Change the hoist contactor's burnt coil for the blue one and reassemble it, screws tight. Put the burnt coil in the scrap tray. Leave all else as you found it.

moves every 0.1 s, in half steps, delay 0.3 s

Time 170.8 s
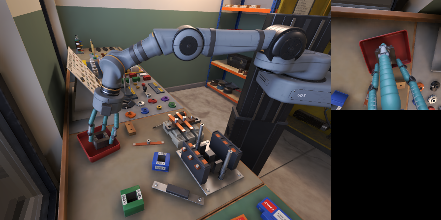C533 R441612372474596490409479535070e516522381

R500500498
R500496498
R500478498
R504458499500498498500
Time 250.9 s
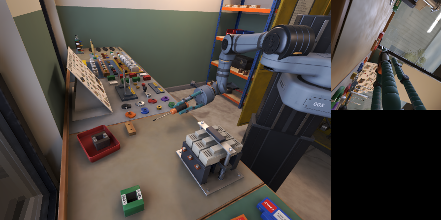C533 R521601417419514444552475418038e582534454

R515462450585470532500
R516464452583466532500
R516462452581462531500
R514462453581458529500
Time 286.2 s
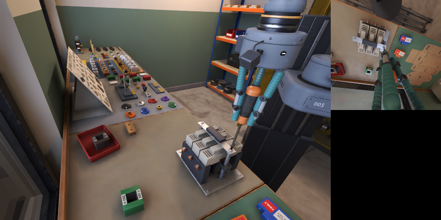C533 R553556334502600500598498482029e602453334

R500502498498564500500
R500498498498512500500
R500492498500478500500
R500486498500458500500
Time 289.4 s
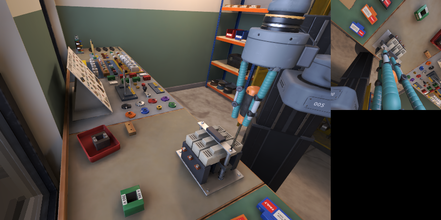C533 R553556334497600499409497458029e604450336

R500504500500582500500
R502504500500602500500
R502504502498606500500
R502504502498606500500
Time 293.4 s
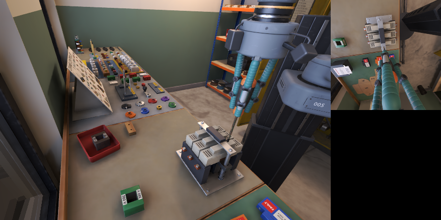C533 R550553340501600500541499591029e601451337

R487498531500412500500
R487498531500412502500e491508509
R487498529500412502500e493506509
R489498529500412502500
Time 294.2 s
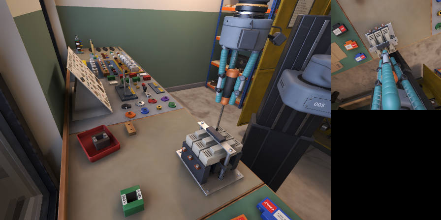C533 R545552352499600499423500564029e597452342

R487498529502414504500
R490498523502430502500
R494500517502450502500
R497500508500472502500
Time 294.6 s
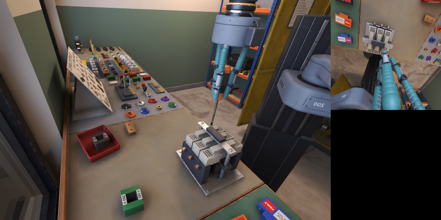C533 R542552359499600499400499504029e593451345

R500500502500490500500
hold
hold
R489504513500514500500
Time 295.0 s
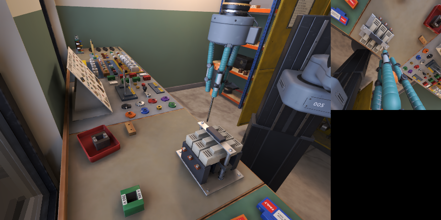C533 R540552363497600498406497466029e592451347

R480506524502524500500
R484504520502518500500
hold
R502500500
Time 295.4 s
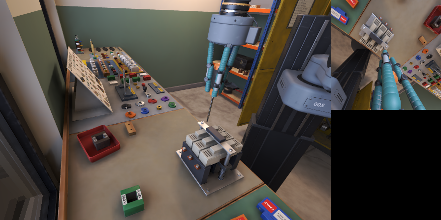C533 R539552364498600499405497469029e591452348

hold
hold
R498502498
R500502496
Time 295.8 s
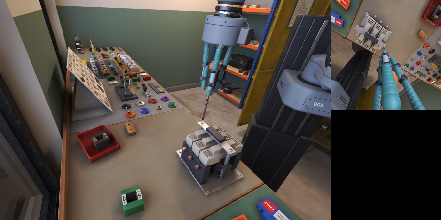C533 R537553366498600500403498476029e588452349

R500502496
R500504498
R500508500
R500512500
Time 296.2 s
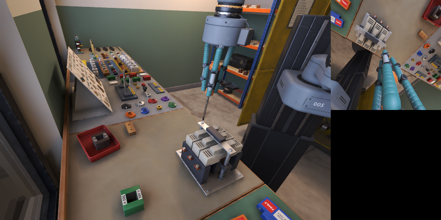C533 R537553366498600500403498476029e588452349

R500510500
R500506500
hold
R500506500
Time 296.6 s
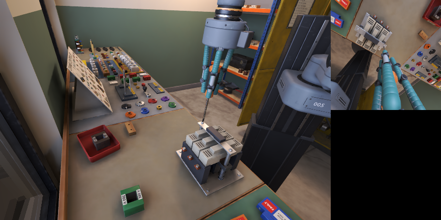C533 R537555366498600500403498476029e588453349

hold
hold
R500506500498550498500
R500506500498600500500
R502506500498620500500
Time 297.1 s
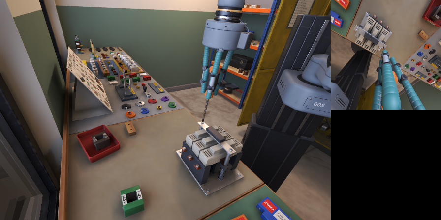C533 R537555366497600500403498476029e588453349

R502506500498620500500
R502506498498620500500
R502506498498622500500
R502506498498622500500
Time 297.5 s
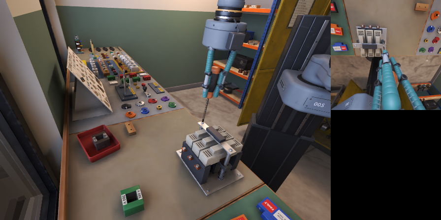C533 R537555366498600501410497543029e588453348

R502506498498622500500
R502506498498622500500
R502506498498622500500
R502504498498620500500
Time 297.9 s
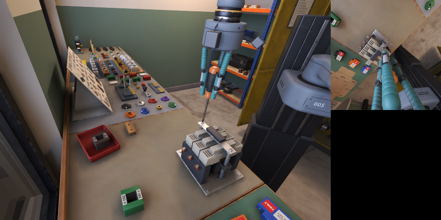C533 R538555366499600502476497597029e588454348

R502504498498622500500
R500504496498622500500
R500504496498622500500
R500504496498622500500
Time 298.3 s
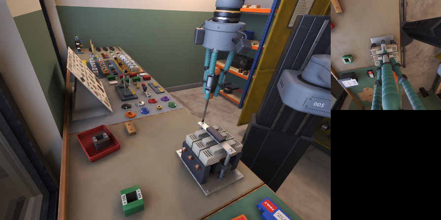C533 R538555365501600502560498580029e587455348

R500504498498620500500
R500504498498620500500
R500504498498622500500
R498504498498622500500
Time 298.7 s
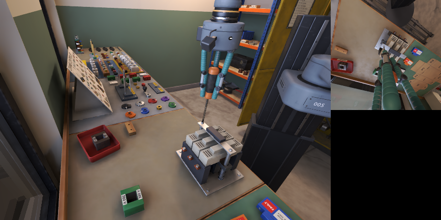C533 R537555365502600501600498503029e586455348

R498504498498622500500
R500504500498622500500
R500504500498612502500
R500502500498564500500
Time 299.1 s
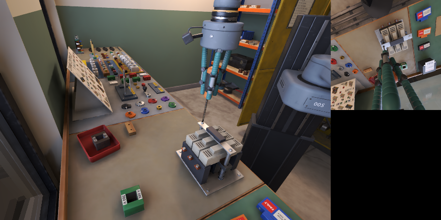C533 R537555365501600499566499425029e586456348

R500498498498510500500
R500492498498476498500
R500486498500458500500e504502496
R500490498500426500500e502504498
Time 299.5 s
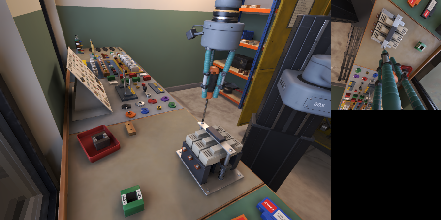C533 R537555365500600498511498401029e587456348

R502496498500396500500
R500498500500382500500
R500500502500380500500
R502500500500380498500
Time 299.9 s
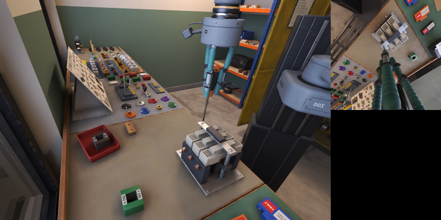C533 R537554365501600498551498414029e588457348

R504500500500378498500
R502500500500378500500
R502500502500380500500
R502498502500380500500
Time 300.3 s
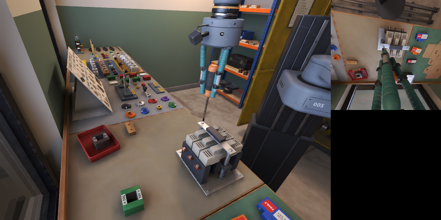C533 R537554365502600499599498486029e587456348

R502500502500380500500
R500500502500380500500
R500500502500378498500
R500500502500378498500
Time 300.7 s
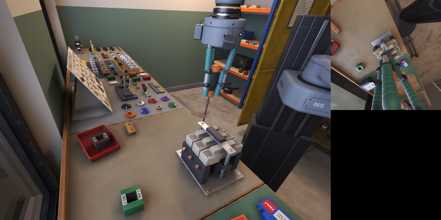C533 R538554365502600501573498568029e587455348

R498500502500378498500
R500498502500378500500
R500498502500378500500
R498500500500380500500
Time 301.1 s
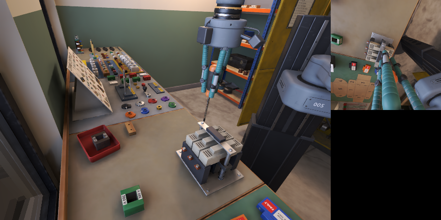C533 R538554366500600502492498600029e588454348

R496500500500380500500
R498500500500378500500e502502500
R498502502502386500500
R502510500502428500500
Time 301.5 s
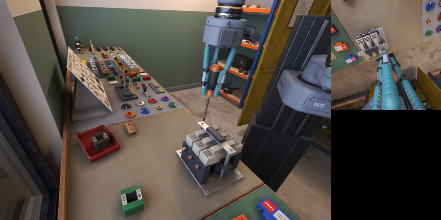C533 R538554366499600501418498557029e588453348

R500516500
R498512500500496500500
hold
hold
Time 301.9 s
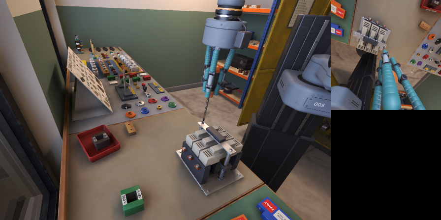C533 R537555366498600500400498495029e588453349

R500504498
R500496500
R498494500
hold
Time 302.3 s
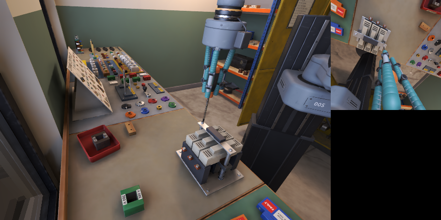C533 R537555366498600500400498494029e587453349

hold
R500502500500500500500
R500510500
R500514500
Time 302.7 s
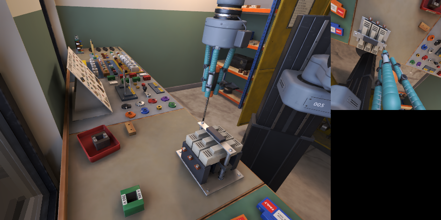C533 R537554366498600500400498494029e588453349

hold
hold
R502504500500546498500
R502504500500594498500
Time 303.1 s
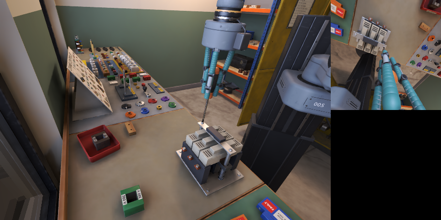C533 R537555366498600500400498494029e587453349

R504504500500614500500
R504504500500616500500
R504504498500618498500
R502504498498618498500
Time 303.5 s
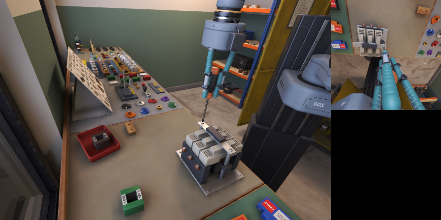C533 R537555366498600501407498536029e587453349

R504504498498618498500
R504504498498618500500
R504504496498618500500
R504504496498618500500
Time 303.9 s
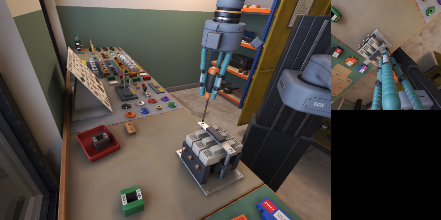C533 R537555366499600503467497594029e587454348

R501504494496618498500
R501504494496618500500
R501504494496618500500
R499504494496618500500
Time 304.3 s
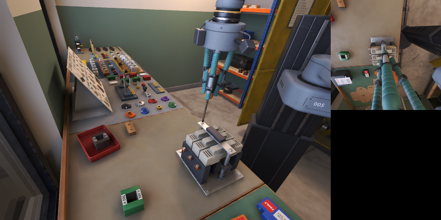C533 R538556366501600503549497587029e587455347

R499504494496618500500
R497504494496616500500
R497504494496616502500
R497504494498618502500
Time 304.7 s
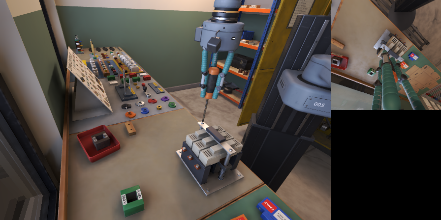C533 R538556365502600501598498519029e586456348

R498504496498618502500
R496504498496618502500
R496504498496618502500
R496504498498608502500
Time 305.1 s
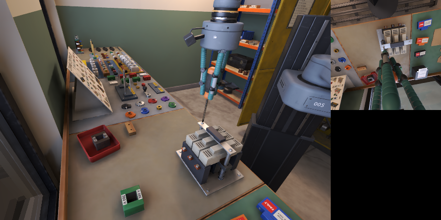C533 R537556365502600500579498439029e586456348

R498502498500562502500
R498498498500510502500
R498492498498478500500
R498486498498458500500
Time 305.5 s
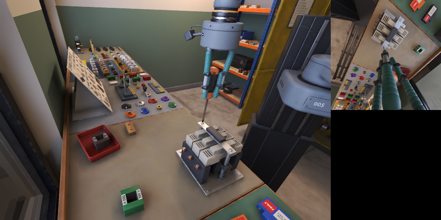C533 R537556365500600498513498401029e586456349

R500488498498426500500
R502496498500396500500
R502500500500382500500e500504498
R502500500500380500500
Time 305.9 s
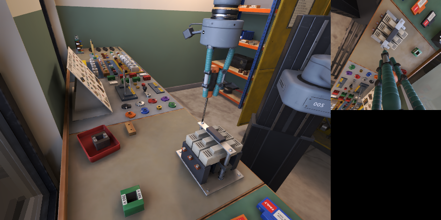C533 R537554365501600498534498406029e587456348

R502500500500380500500
R502500500500378500500
R500500502500378500500
R502500502500378500500
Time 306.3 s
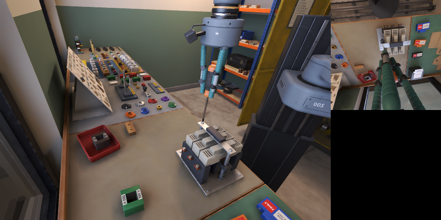C533 R537554365502600499593498464029e587456348

R502498502500380500500
R502498502500380500500
R500500502502380498500
R500500502502380498500
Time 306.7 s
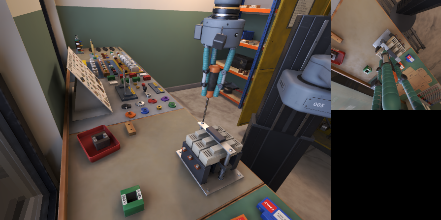C533 R538554365502600500586499551029e587455348

R500500502500378498500
R500500502500378500500
R500500502500380500500
R498500500500378498500
